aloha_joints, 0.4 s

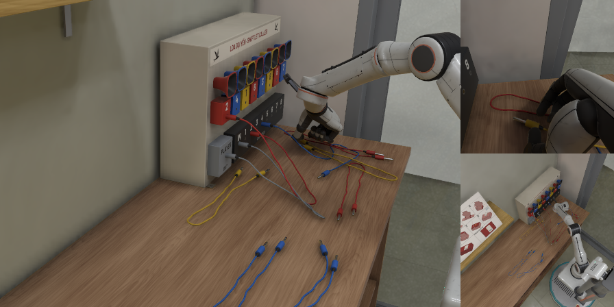R joints 29 45 75 -69 52 119, 701 -494 19, 43 -20 -88, -44 -90 0, 11, tips 24 43 155, 25 90 156, 9 61 105, -14 57 93, -30 56 84. Torso joints 425. Base. Camera 173 1243 684, 39 -84 -37, -90 -43 4
[0.500, 0.788, 1.317, -1.209, 0.910, 2.082, 0.08, 0.024, 0.043, 0.155, 0.025, 0.090, 0.156, 0.009, 0.061, 0.105, -0.014, 0.057, 0.093, -0.030, 0.056, 0.084, 0.425, 0.000, 0.000, 0.000]

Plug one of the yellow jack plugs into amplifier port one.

[0.496, 0.836, 1.288, -1.227, 0.921, 2.119, 0.08, 0.025, 0.044, 0.154, 0.025, 0.090, 0.156, 0.009, 0.061, 0.106, -0.014, 0.057, 0.093, -0.030, 0.055, 0.085, 0.425, 0.000, 0.000, 0.000]
